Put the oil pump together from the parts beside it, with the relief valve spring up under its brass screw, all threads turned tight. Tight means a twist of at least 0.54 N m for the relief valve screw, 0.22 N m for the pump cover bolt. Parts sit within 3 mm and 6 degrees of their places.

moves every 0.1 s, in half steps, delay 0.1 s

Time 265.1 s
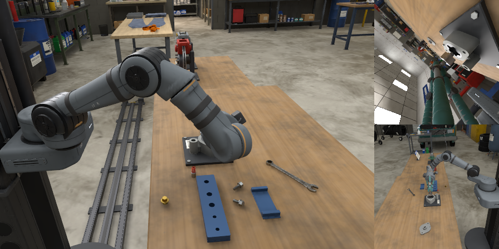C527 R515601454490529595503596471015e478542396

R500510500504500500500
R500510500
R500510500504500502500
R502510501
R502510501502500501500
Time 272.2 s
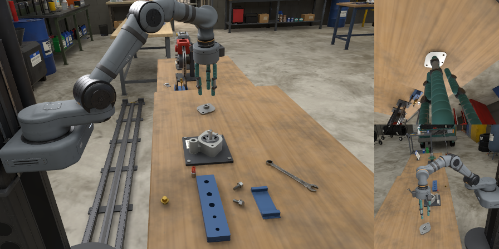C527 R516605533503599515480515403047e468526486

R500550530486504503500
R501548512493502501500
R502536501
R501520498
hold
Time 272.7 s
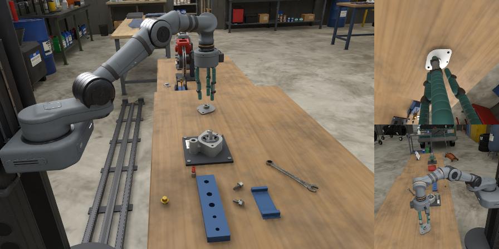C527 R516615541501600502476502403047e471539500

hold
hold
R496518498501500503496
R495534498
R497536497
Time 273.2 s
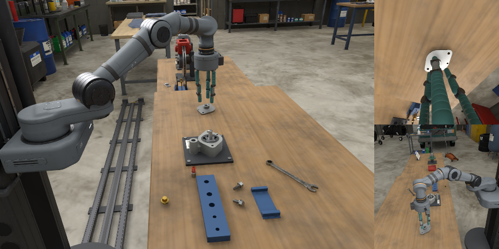C527 R515618541500600503476503403043e471540500

R498530499
R500520500
R500512500
hold
R500502500
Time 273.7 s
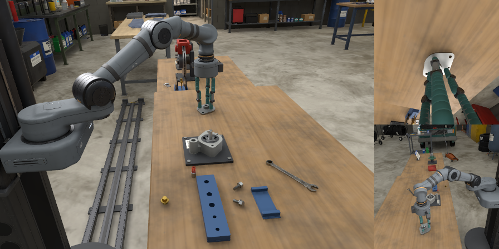C527 R515624540500600503476503403043e472541500

hold
R500500500500500500479
hold
hold
hold
hold
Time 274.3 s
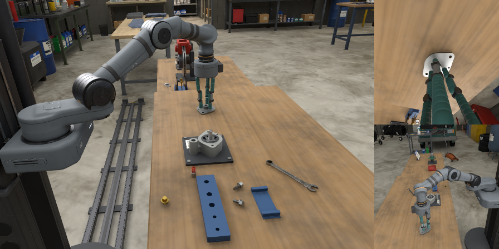C527 R515624540500600503476503403028e472540499

hold
hold
R500500500500500500490
hold
hold
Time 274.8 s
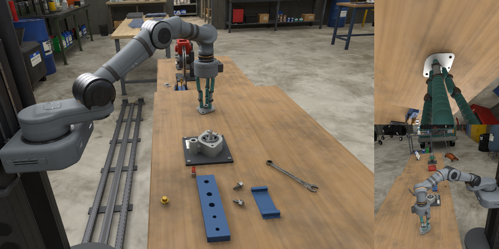C527 R515624540500600503476503403027e472540500

hold
hold
R501478498500502500500
R501456494500508500500
R501444478500520500500
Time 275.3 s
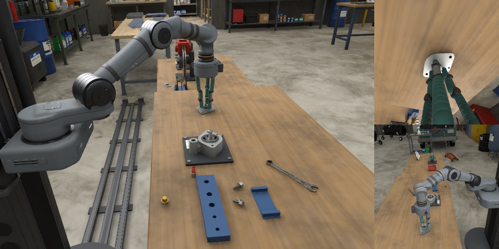C527 R515623540500600503475502403027e471540499

R499446458500536500500
R500456435500558500500
R501468418499574502500
R500476406499586502500
R502480400499592502500
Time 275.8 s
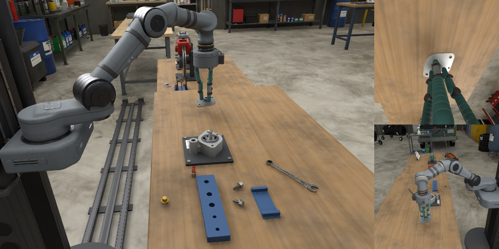C527 R515610527502600503438503422027e468528489

R501482398498594504500
R501484398498592504500
R501484398498592504500
R500482400499594502500
R500482400499594502500
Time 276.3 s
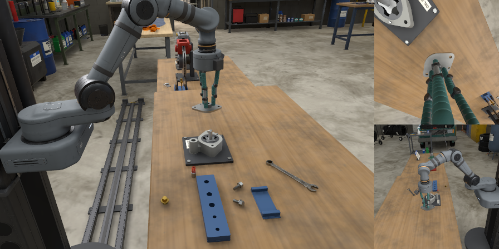C527 R515606500501600501400501497027e463517472

R501482398499594502500
R501482398498592504500
R500482400498592504500
R502484400499592502500
R500486404499588502500
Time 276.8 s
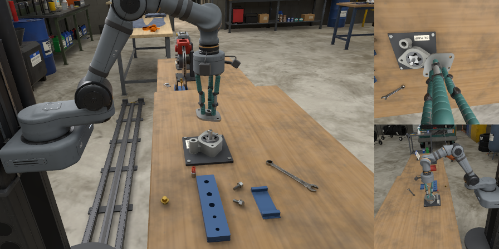C527 R515601473500600501434500575027e459512459

R501496424499570502500
R501508448499548502500
R501516477498524499500
R501516494498508499500
R499510502
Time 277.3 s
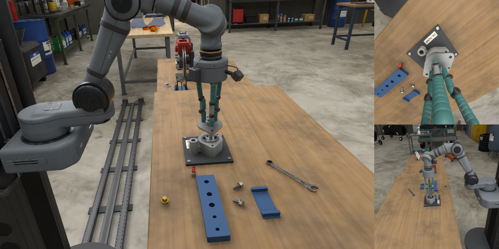C527 R515601455500600501484499599027e458511452

hold
hold
hold
R502502501
R503506499
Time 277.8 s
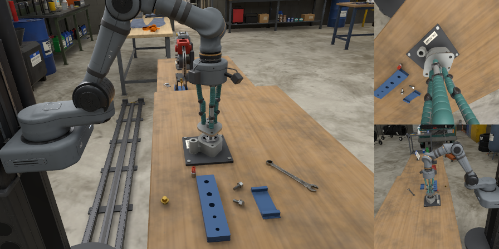C527 R515602455500600500485500599027e459511452

R503510499500498500500
R501510498
R500510500
R500510500
R500510500
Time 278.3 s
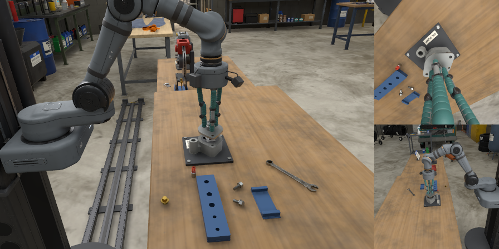C527 R516605455500600500484500599027e460512452

R500510500
R500512500
R499512502
R500510500
R500510500
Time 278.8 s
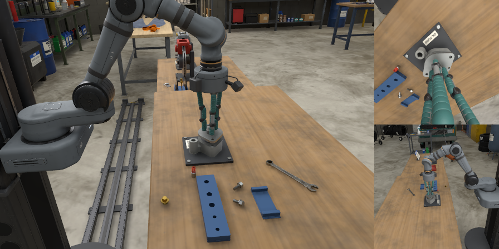C527 R516609455500600500484500599027e461512453

R498510499
R500510500
R500510500
R500510500
R500510500
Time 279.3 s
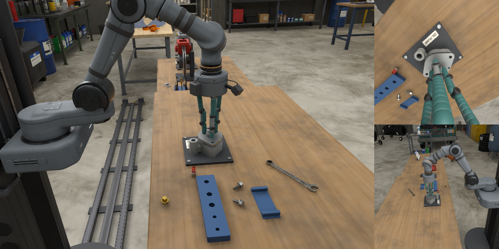C527 R515612455500600500484500599027e462513453

R500510500
hold
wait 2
R500500500500500500500
hold
hold
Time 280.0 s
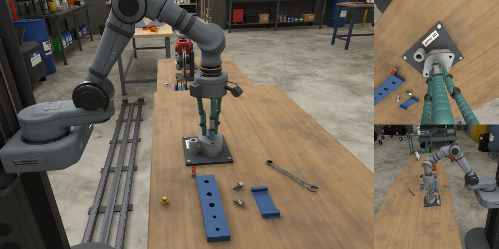C527 R516613455500600500484500599027e462513453

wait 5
R500500500500500500515
hold
hold
hold
hold
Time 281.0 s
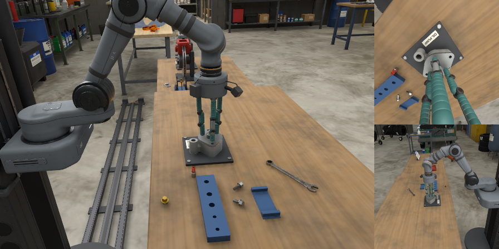C527 R515613455500600500484500599042e462513453

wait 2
R500494500
R500486500
R498472499
R499460497502498501500
R504462491503488499500
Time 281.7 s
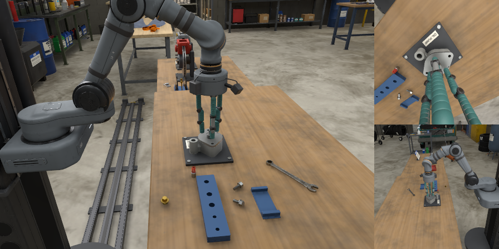C527 R515609455500600500484500599042e461512453

R509474480502474501500
R517490462502452501500
R524502445504432502500
R528512431505416504500
R531516424505406504500
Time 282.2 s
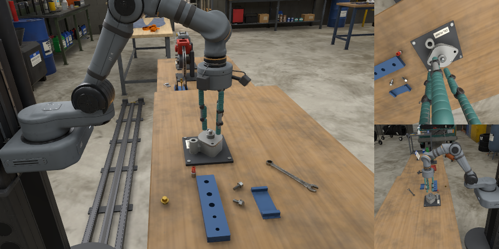C527 R519604447499600502451498587042e463513446

R532518422505402504500
R532518422502402505500
R530518421502402505500
R532518422502400505500
R533518420499400506500
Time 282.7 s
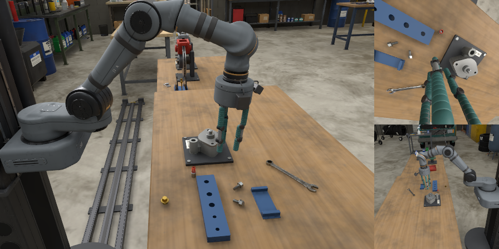C527 R527608426491600501402491517042e476522432

R531520424498406505500
R525524439497424503500
R517526455497444501500
R510522478497470501500
R505518493
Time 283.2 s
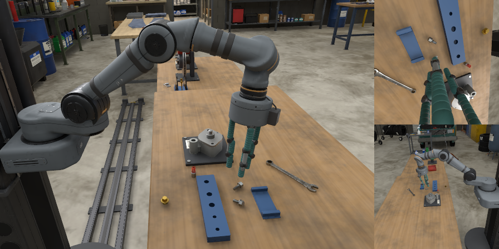C527 R533614408488599493418486444042e484532423

R502512501
hold
R500500500
hold
hold
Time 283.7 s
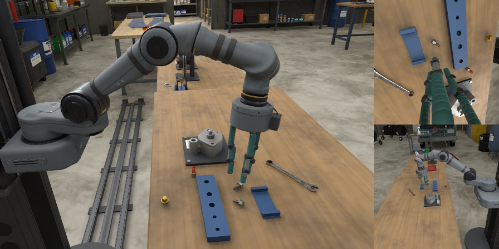C527 R534617408489599492420486441042e485533423

R500500500500500500484
R504506502
R507512503500504500500
R512522507500506500500
R516528509501508498500
R513530506
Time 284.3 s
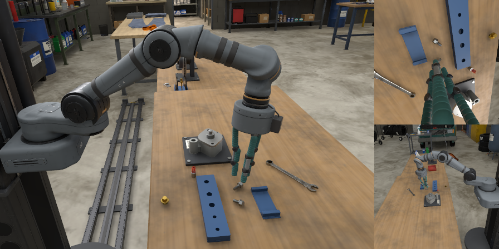C527 R535620408488599492419486443026e487536423

R505526502
R500520500
R498514499500500500484
R500508500
R500504500
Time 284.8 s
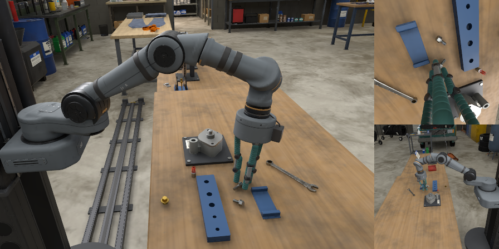C527 R537626409489599492418486445026e488538423

hold
hold
hold
hold
R500500500500500500504
